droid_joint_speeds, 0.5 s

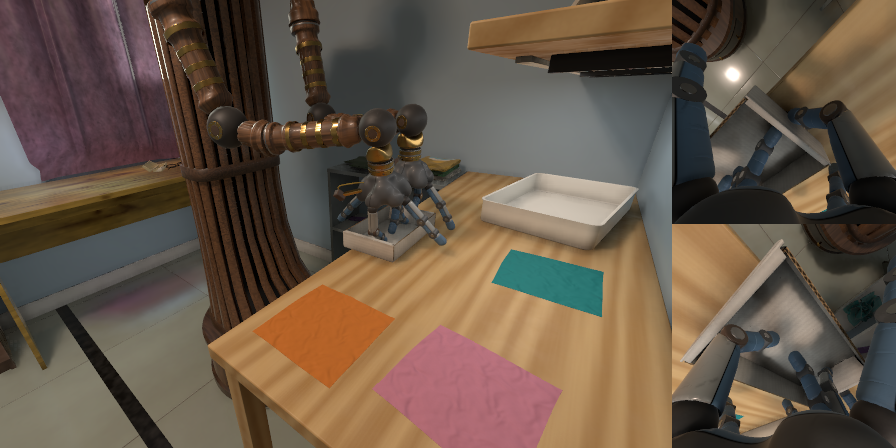R joints -24 14 7 83 10 -93 -77, 608 0 824, -1 21 -98, -9 97 21, 26, tips 0 -22 177, 146 0 157, 0 24 179, -145 0 159. L joints -22 9 10 89 -5 -98 -76, 590 142 818, 0 6 -100, -6 100 6, 19, tips 0 21 177, 128 0 171, 0 -17 175, -129 0 170. Torso joints 546. Base. Camera 1010 -642 1178, -62 68 -40, 75 66 -4

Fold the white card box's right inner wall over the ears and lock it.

[0.00, 0.00, 0.00, 0.00, 0.00, 0.00, 0.00, 0.78, 0.000, 0.000, 0.000, 0.000, 0.000, 0.000, 0.000, 0.000, 0.000, 0.000, 0.000, 0.000, 0.04, -0.03, 0.04, 0.04, 0.12, 0.02, -0.06, 0.99, 0.000, -0.006, -0.003, -0.005, 0.000, 0.003, 0.000, 0.012, -0.008, 0.004, 0.000, 0.002, 0.000, 0.000, 0.000, 0.000]
